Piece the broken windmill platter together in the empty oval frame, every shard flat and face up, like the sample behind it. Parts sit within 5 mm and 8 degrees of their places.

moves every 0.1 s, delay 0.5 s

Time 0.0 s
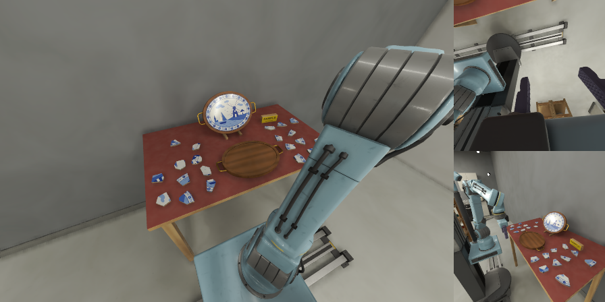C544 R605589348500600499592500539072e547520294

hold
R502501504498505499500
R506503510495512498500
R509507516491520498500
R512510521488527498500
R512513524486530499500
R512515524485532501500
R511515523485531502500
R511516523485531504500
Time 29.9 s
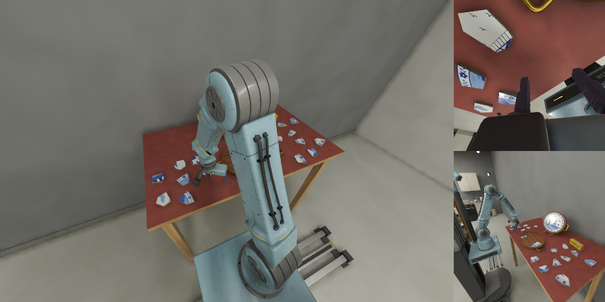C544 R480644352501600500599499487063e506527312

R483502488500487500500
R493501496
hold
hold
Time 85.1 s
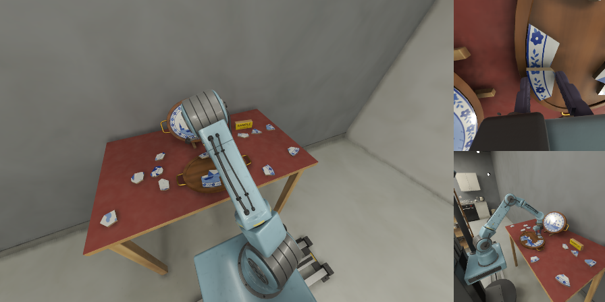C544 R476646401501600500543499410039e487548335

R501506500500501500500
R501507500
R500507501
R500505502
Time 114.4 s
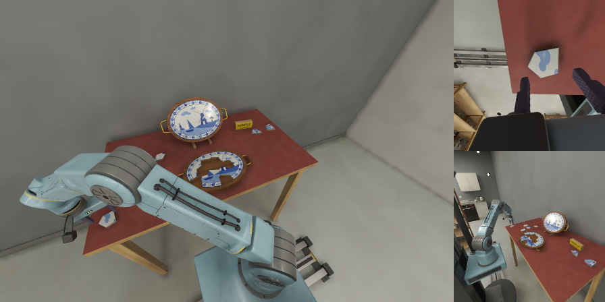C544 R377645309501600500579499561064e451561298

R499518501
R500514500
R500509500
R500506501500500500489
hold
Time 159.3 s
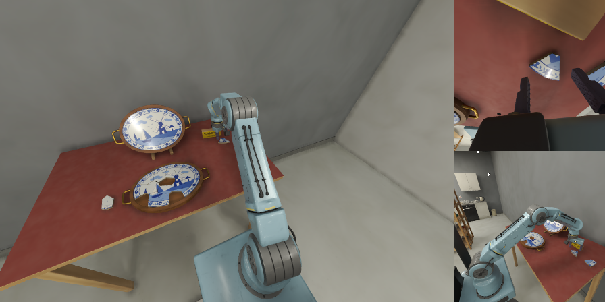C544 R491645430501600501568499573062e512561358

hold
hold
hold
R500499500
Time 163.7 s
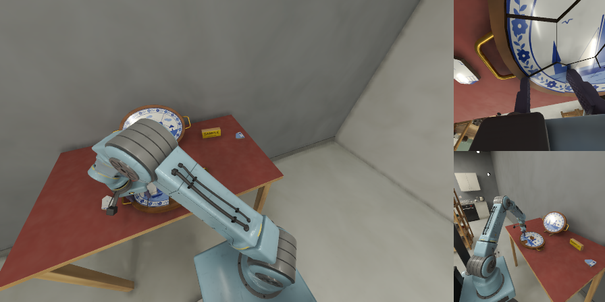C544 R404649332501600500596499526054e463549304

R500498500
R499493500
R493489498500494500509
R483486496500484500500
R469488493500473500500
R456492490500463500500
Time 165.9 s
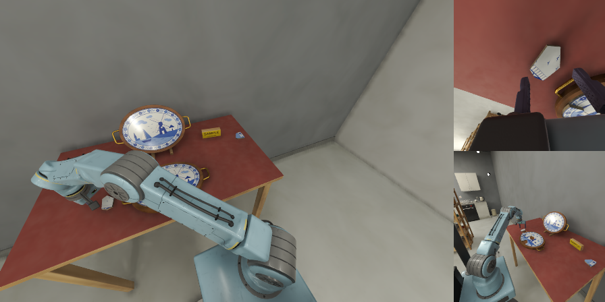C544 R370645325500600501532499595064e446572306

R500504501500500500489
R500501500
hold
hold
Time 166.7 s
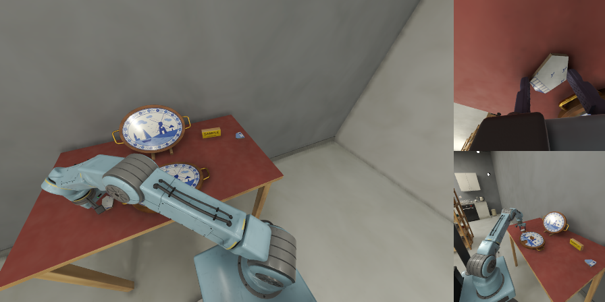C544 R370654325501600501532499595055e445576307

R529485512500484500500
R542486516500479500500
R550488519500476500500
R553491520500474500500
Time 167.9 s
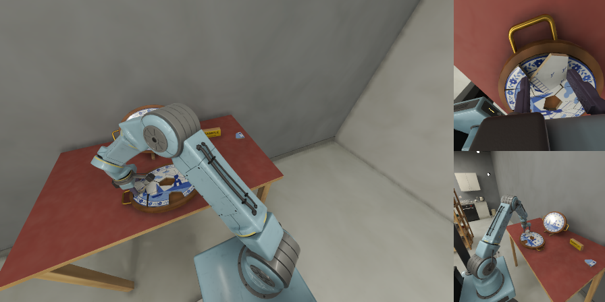C544 R409643339500600501466499594055e472548319

R518504507500491500500
R507501502
hold
hold
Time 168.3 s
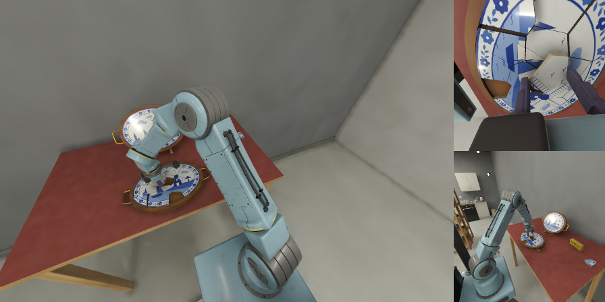C544 R431644348500600501435499576055e488541325

R499503501
R499506501
R499507501
R500506500
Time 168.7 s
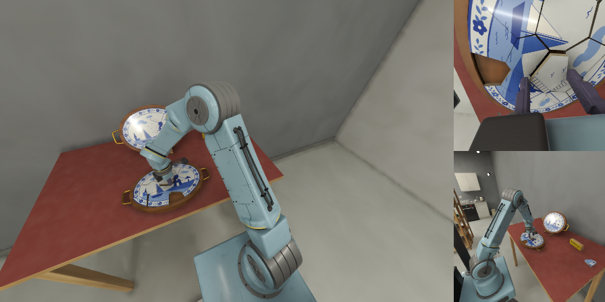C544 R438645350500600501426499567055e494539327

R500504500
R500502500
R500501500
hold
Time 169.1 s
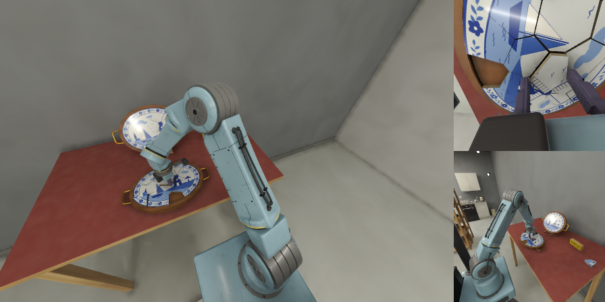C544 R438647350500600501426500568055e493540328

hold
hold
R500500500500501500505
hold
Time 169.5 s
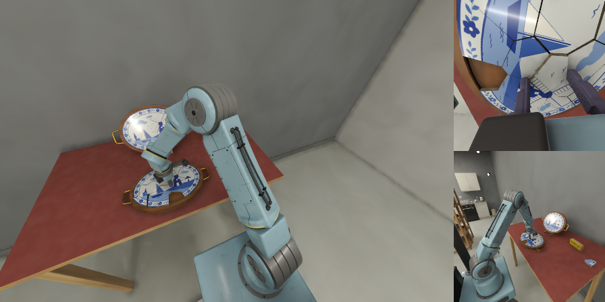C544 R438649350500600501426500568055e492541329

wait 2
R500498500
R500493499
R506490505500503500506
R514490516500510500500
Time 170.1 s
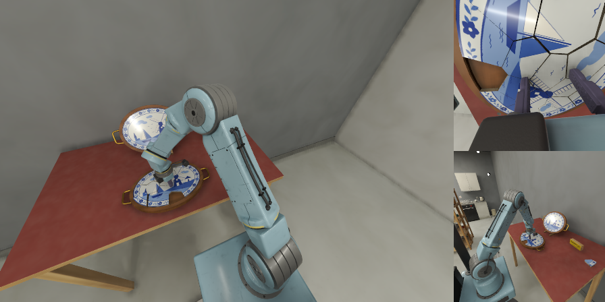C544 R438649350500600501427500568060e492541329

R524492529500518500500
R533493540500525500500
R539494547500529500500
R540496548500530500500
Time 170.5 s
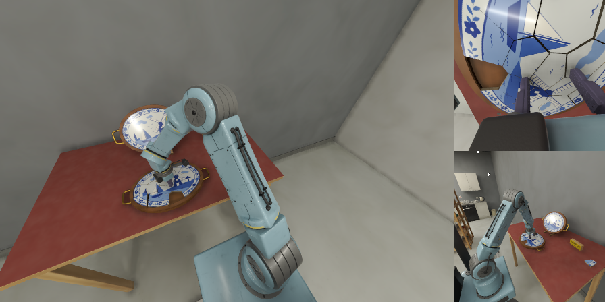C544 R438647350500600501427499568060e493540328

R540497548500530499500
R539498547500529499500
R540500548500530500500
R541501548500530500500
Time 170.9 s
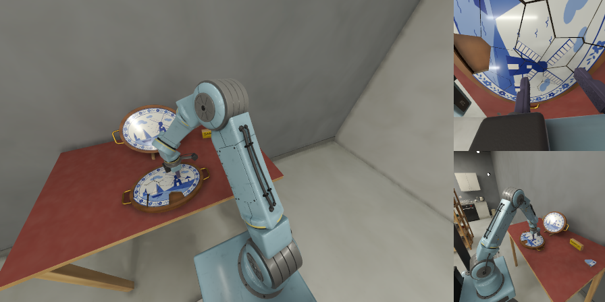C544 R448644362500600501447499585066e500538330

R541501548500530500500
R539501548500529500500
R539501548500529500500
R540502547501529500500
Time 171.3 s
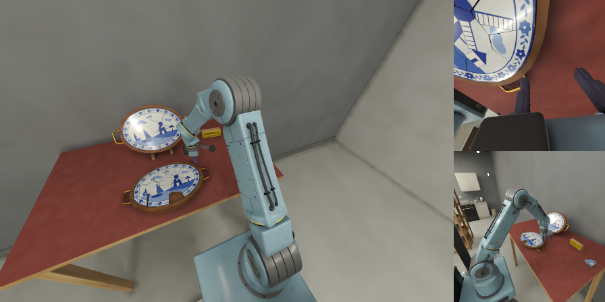C544 R466642383501600500490500599066e507539335

R540503547501529500500
R540503548500530500500
R538504546500529500500
R537504544500528500500
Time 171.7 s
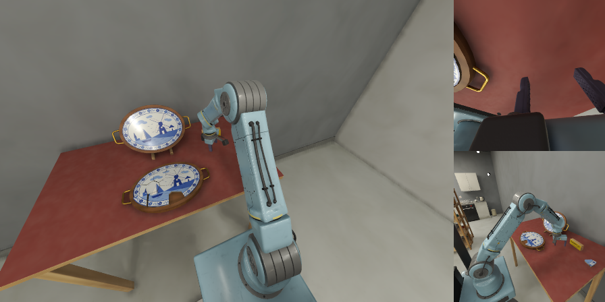C544 R484642404501600500536500593066e512545344

R531504538500523500500
R523504527500516500500
R514502516500510500500
R505501506
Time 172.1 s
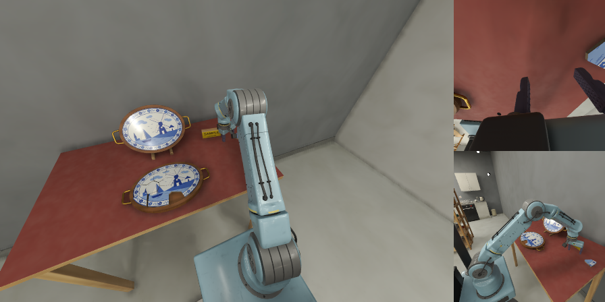C544 R502643425501600500573500568066e517554354

hold
R500500500501500500500
hold
hold
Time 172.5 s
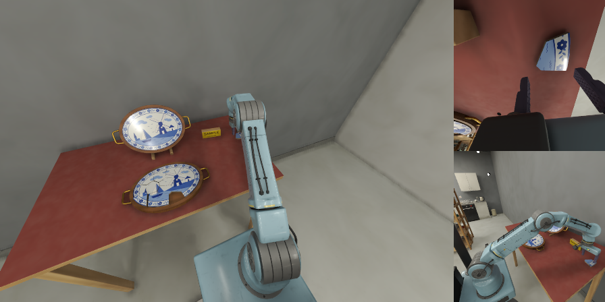C544 R516645441501600499592500538066e521568364

R500508500
R500515500
R500517501
R500514500
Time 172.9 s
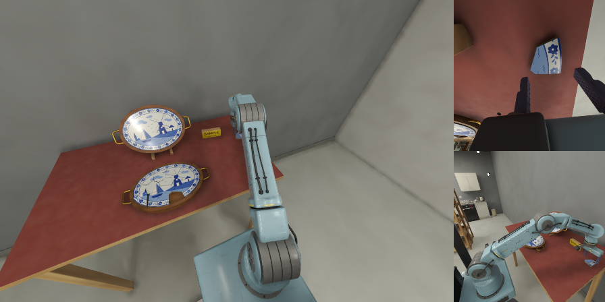C544 R517645442501600500594500535066e522569365

R500510500
R500506500500500499489
hold
R500501500500500500500
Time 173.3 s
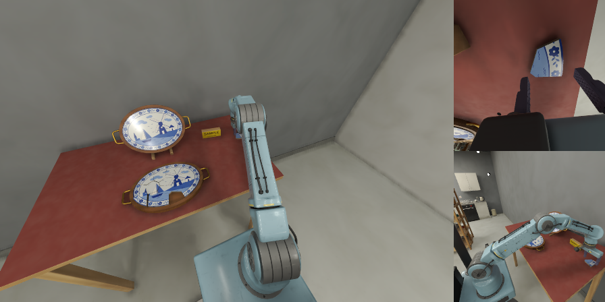C544 R517648442501600500594499535066e522570366

R500500500
R500499500
R500494500500500500497
R499489498500501500500
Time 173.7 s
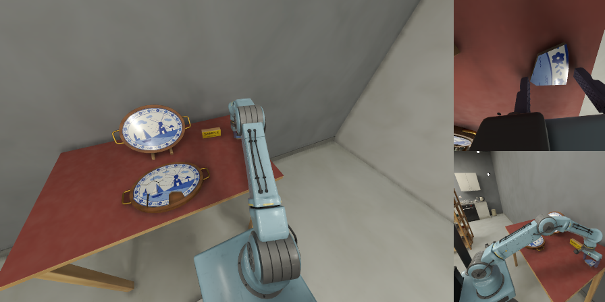C544 R517653442501600500594499535063e521573367

R492486489500505500500
R482487477500510500500
R472488463500515500500
R465489453499519500500
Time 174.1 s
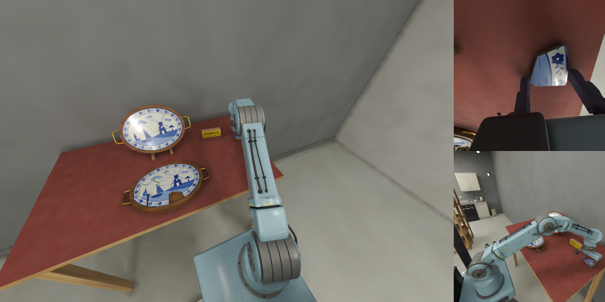C544 R517653442501600500594499535057e521573367

R461490448499522500500
R462493449500522500500
R462495449500522500500
R460496447499522500500
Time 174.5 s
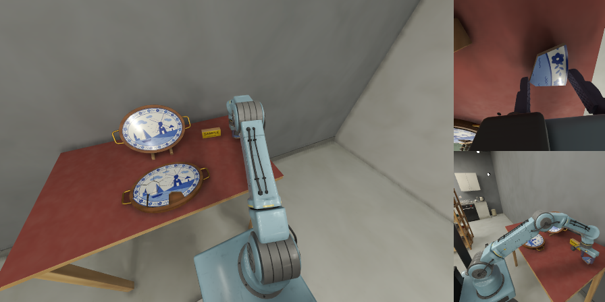C544 R514648437501600500596499527057e519566362

R461497448499521500500
R462498449500521500500
R461498448500521500500
R461499449499521499500
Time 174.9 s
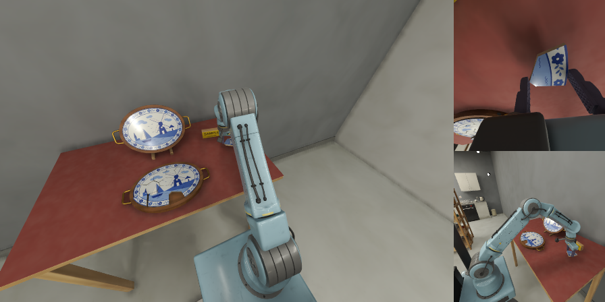C544 R498644416500600500600500496057e508550348

R462500449499521500500
R461501447500522500500
R462502449500522500500
R462503450500521500500
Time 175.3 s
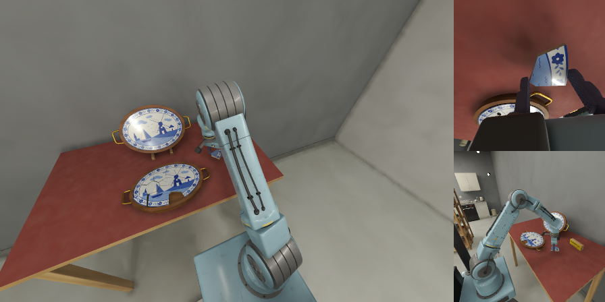C544 R480643393500600500593500463057e497541332

R464504451499520500500
R467504455499519500500
R473505465500515500500
R483504476500510500500
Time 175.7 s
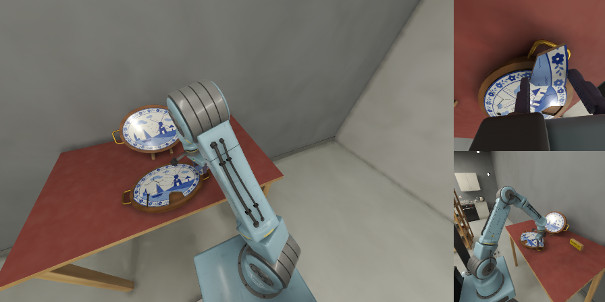C544 R463643370500600500576500435057e487536316

R492502488
hold
hold
R500500500
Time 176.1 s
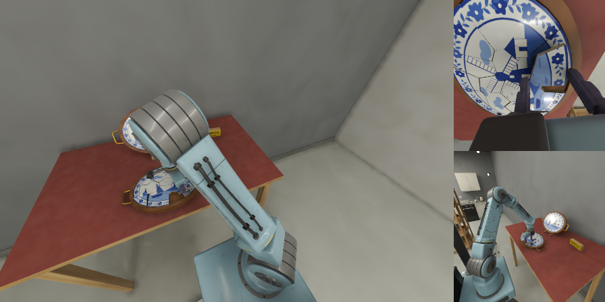C544 R446644349500600500552500415057e478536301

hold
R500501500
R501503500500501500500
R501506499
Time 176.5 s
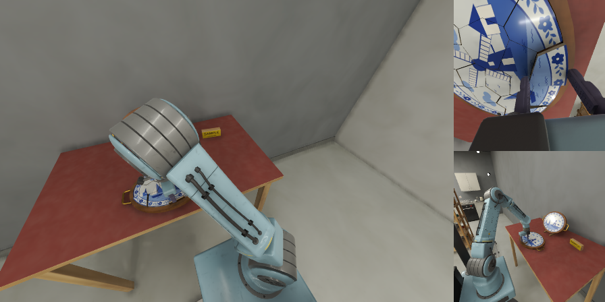C544 R442645343500600500544500410057e475536296

R500507500
R500506500
R500503500
R500501500
R500501500
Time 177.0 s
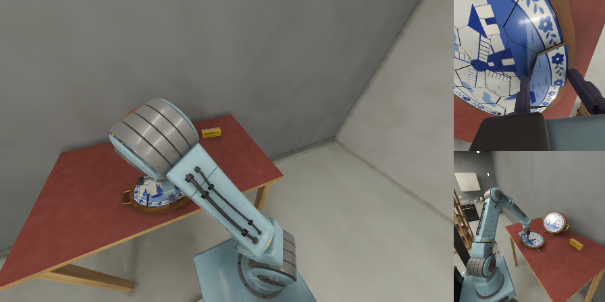C544 R442646343500600500544500410057e475537297

hold
hold
R500500500500500500504
hold
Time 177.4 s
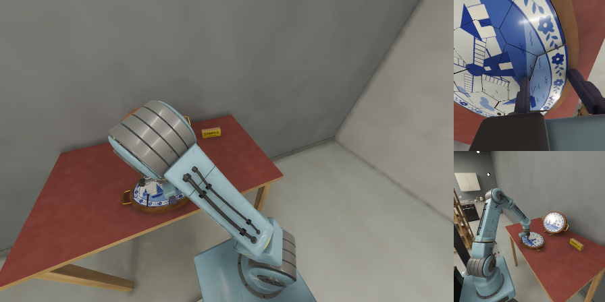C544 R442649342500600500544500410057e474538297

hold
hold
R500499500
R500495500
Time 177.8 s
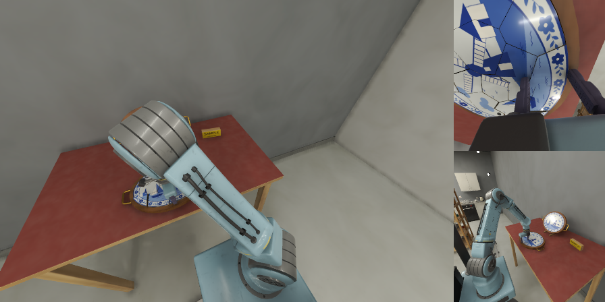C544 R442649342500600500544500410057e474538297

R500491501499499500511
R500486503498492503500
R501481505496484506500
R504473508493475509500
R506468513491469510500
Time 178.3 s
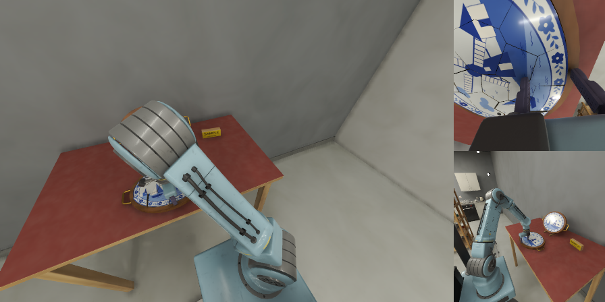C544 R442649342500600500544500410061e474538297

R509468517489467510500
R511472519488468509500
R513475522487467508500
R515478524486466506500
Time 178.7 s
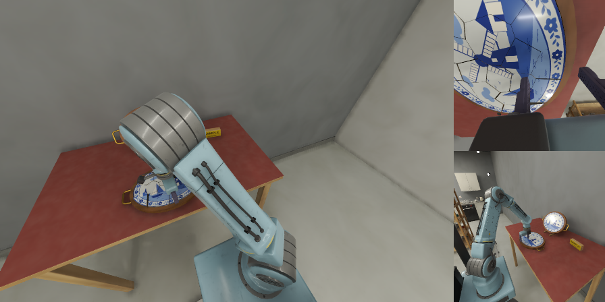C544 R442643344496600497555499416072e479535300

R516481527485466503500
R518484529485466501500
R520487529485467500500
R520490529485468498500
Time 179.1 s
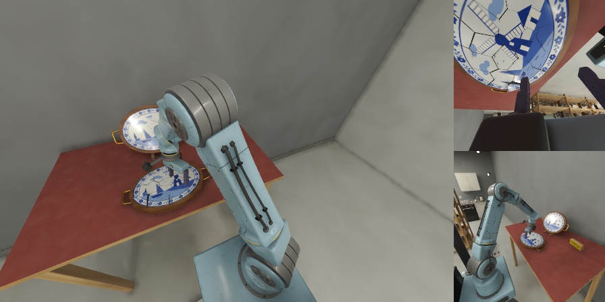C544 R446629350488596477587499451072e492531311

R519493528487470496500
R517495526489473495500
R514497522491477496500
R511499518493481496500
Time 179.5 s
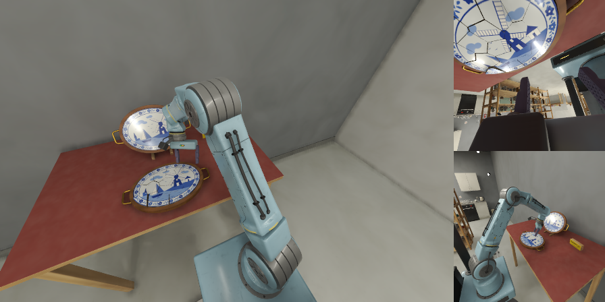C544 R453620362501588452600499500072e494538326

R508500513495487496500
R504500506497493498500
hold
hold
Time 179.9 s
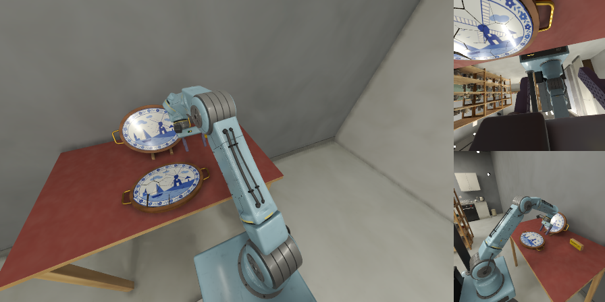C544 R462616374528577442590500544072e492551341

hold
R488502491504504502500
R474504480507508504500
R464506472510511506500
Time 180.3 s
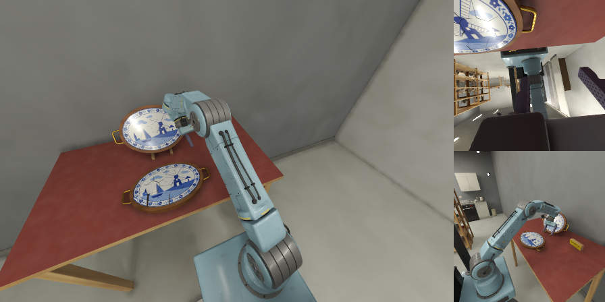C544 R465615380543570443580500561072e490557346

R458510470512514507500
R454511467514516507500
R450514463516517507500
R449516462517518507500
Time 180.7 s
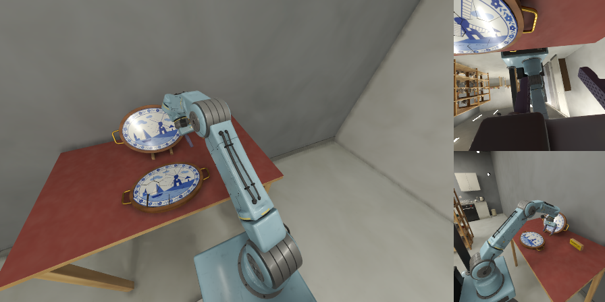C544 R463616378541572444581500559072e490556345

R450517464517518506500
R450519464518518504500
R451521464518517503500
R454524467517517502500
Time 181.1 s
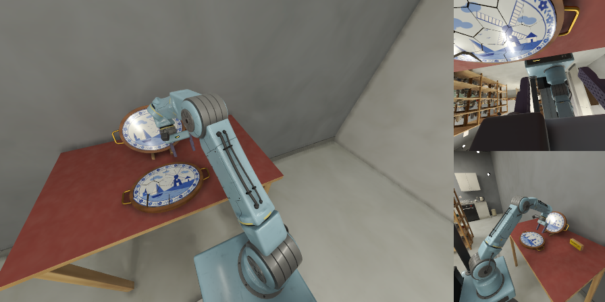C544 R446620366524584451590499543072e487549335

R458526469517517500500
R466524475514514500500
R477519483510509500500
R488513492506506500500
